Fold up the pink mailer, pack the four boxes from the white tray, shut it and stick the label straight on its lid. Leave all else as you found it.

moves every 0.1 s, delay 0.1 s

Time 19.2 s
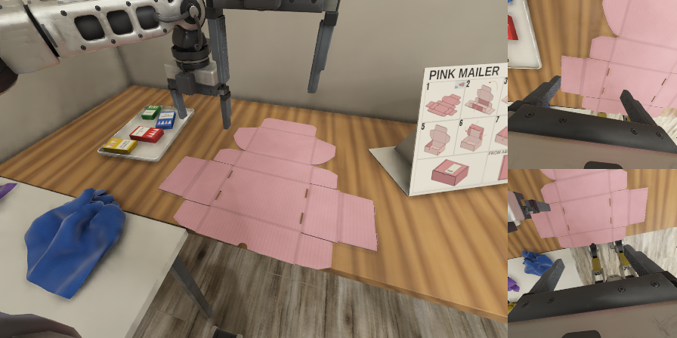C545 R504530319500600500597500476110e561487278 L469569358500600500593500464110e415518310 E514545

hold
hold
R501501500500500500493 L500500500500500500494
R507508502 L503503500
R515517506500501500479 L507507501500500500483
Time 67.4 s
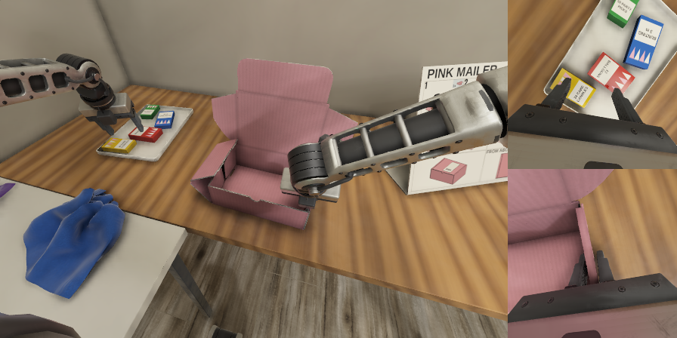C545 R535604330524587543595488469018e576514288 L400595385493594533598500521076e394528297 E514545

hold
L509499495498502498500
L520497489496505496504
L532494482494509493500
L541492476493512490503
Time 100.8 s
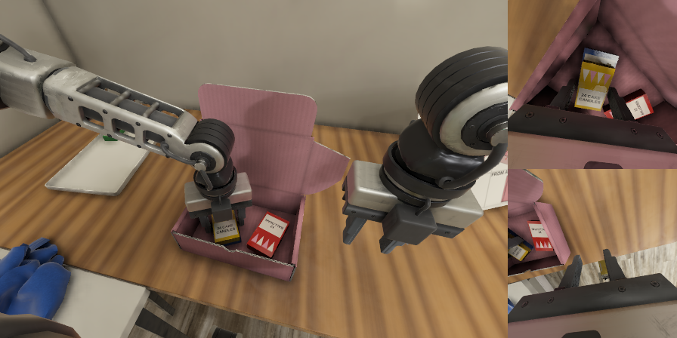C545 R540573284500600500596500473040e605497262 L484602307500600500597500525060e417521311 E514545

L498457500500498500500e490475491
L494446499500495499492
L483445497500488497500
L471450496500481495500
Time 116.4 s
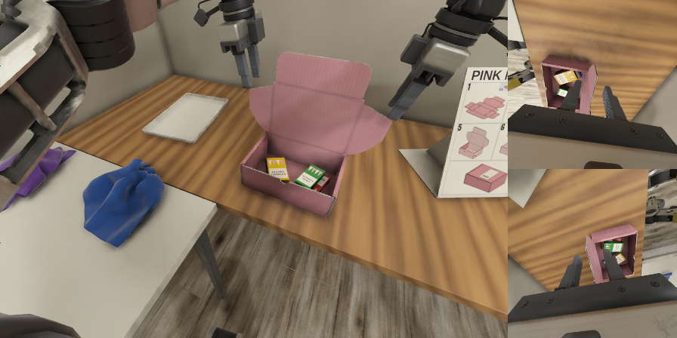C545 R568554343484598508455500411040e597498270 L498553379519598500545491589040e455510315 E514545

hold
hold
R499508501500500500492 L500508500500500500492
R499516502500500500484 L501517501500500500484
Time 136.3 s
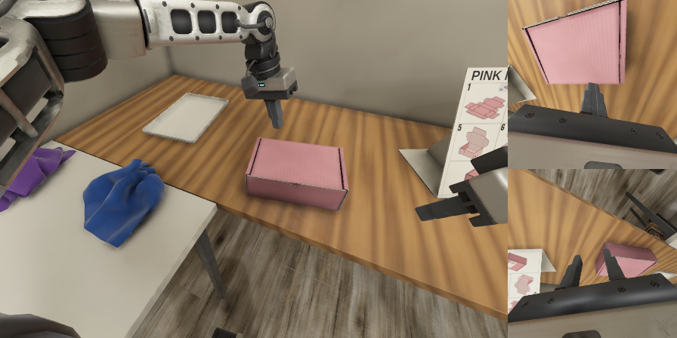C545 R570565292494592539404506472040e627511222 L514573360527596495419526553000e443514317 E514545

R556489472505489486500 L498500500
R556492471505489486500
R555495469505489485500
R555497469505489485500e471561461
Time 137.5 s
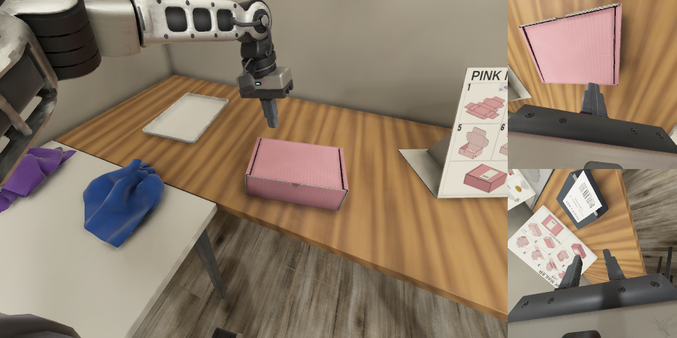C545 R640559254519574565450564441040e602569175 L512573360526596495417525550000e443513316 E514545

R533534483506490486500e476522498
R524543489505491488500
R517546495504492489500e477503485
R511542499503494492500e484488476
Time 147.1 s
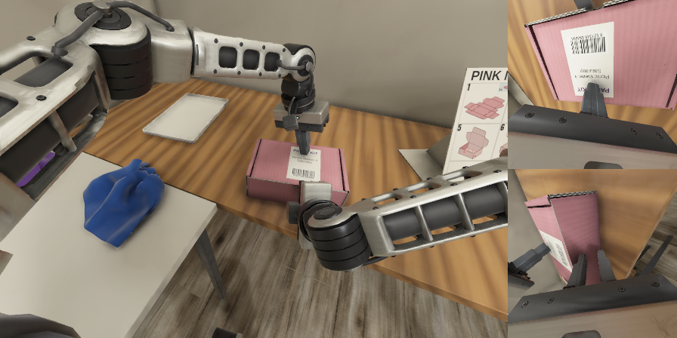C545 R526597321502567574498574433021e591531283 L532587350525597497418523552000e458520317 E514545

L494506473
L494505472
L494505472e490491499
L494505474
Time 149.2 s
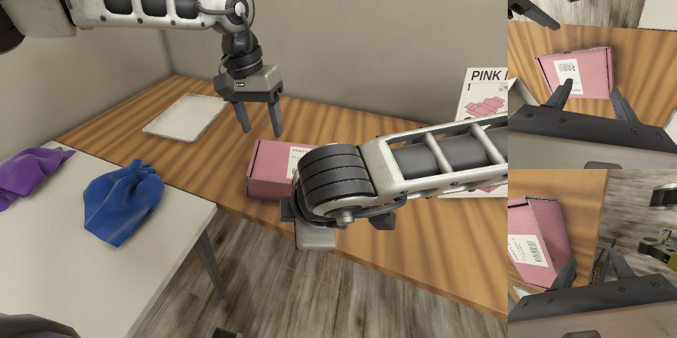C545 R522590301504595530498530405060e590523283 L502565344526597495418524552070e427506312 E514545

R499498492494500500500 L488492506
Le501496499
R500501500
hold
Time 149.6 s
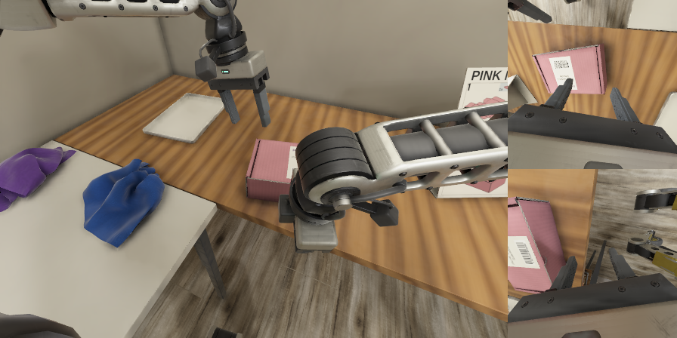C545 R521589298504597522498522403060e590522283 L498562346525597495418524552070e423505310 E514545

hold
hold
hold
hold
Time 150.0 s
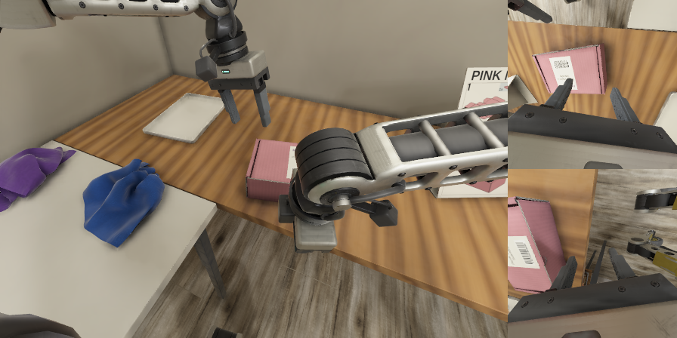C545 R521590298504597522498522403060e589522283 L498562346525597495418524552070e423504310 E514545

hold
hold
hold
hold
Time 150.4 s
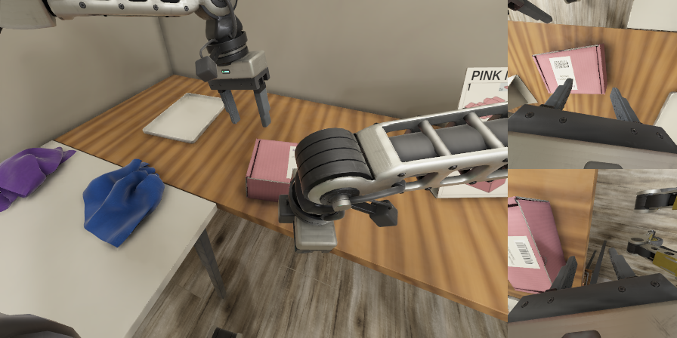C545 R521590298504597522498523403060e590522283 L498562346525597495418524552070e423504310 E514545

done
